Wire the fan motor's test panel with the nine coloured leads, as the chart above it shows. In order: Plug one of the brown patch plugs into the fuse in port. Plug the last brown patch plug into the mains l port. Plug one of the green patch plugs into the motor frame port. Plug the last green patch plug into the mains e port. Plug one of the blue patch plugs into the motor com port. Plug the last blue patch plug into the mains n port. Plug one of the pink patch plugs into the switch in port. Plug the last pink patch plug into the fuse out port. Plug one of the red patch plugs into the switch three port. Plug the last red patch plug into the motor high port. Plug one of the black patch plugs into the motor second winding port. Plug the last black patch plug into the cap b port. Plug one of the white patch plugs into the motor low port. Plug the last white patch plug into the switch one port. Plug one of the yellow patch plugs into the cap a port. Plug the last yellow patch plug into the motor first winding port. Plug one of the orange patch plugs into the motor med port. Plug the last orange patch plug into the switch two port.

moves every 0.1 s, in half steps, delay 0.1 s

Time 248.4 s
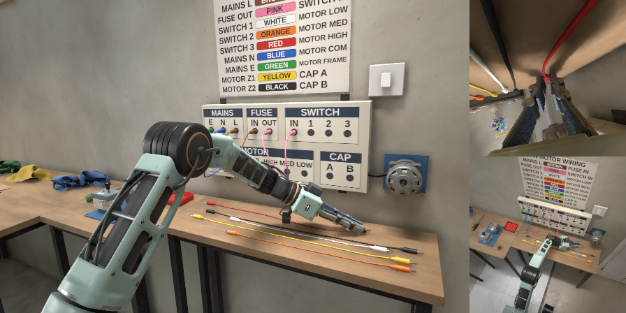C513 R576597436587549491510500600010e475524375

hold
hold
R490484496500498502500
R478466488500494500500
R449456481502486498500
R422464480500478498500
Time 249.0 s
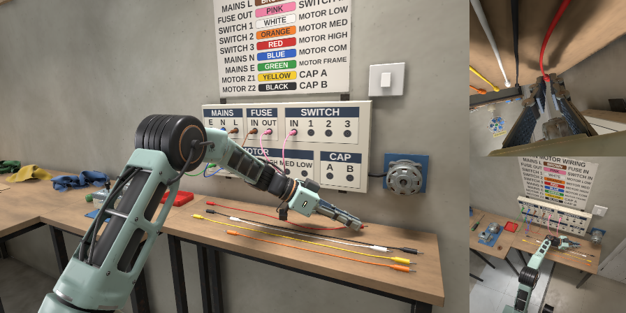C513 R568591434587549499502500600010e471518369

R404466479499470496500
R404470479498466498500
R413460477500464500500
R435448476499466506500
R468430476496466510500
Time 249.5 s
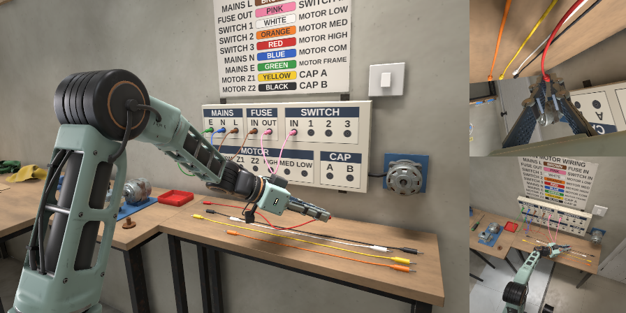C513 R547581428585548523473500596010e454501346

R496416477496466511500
R514414480496470510500
R519420487497474504500
R520430491498476502500
R519434495500476498500
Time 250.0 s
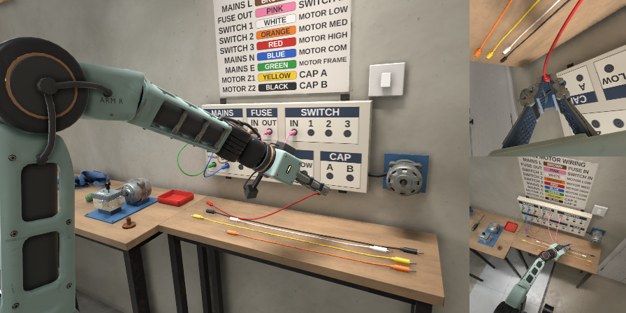C513 R549561424572555543449500586010e446497328

R516440499503478496500
R514444500501478496500
R518444511500476498500
R521446528502476498500
R525450541502474498500
